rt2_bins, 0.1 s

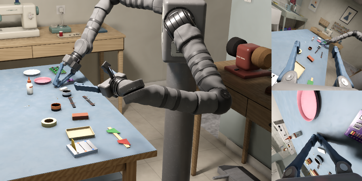R 646 -115 16, 53 46 -72, -54 -47 -70, 0. L 380 437 253, 67 -74 -7, -69 -65 32, 124. Camera 171 1908 765, 3 -93 -36, -100 -3 2

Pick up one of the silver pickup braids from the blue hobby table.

0 125 127 128 127 128 127 255 128 128 128 128 128 128 0
